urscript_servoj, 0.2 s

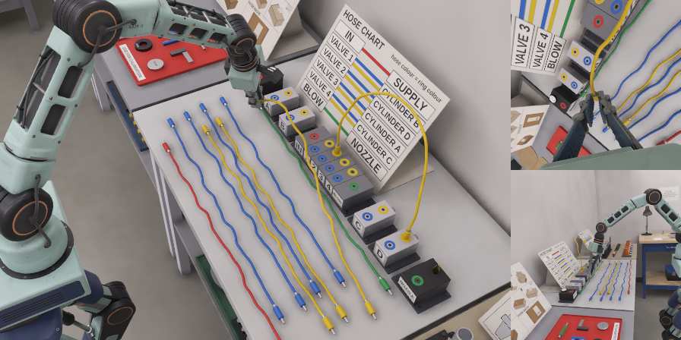R joints -25 38 -13 87 24 39 41, 637 221 126, 27 22 -94, -61 -72 -34, 12. Torso joints 377. Base. Camera 149 -757 1121, 29 58 -76, 90 -44 0
servoj([-0.4450, 0.6623, -0.2217, 1.5166, 0.4275, 0.6815, 0.7100])
rq_move(233)
set_torso([0.377])
set_base([0.000, 0.000, 0.0000])

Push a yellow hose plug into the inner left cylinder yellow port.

servoj([-0.5016, 0.6547, -0.2607, 1.5400, 0.3367, 0.6020, 0.6710])
rq_move(243)
set_base([0.000, 0.000, 0.0001])
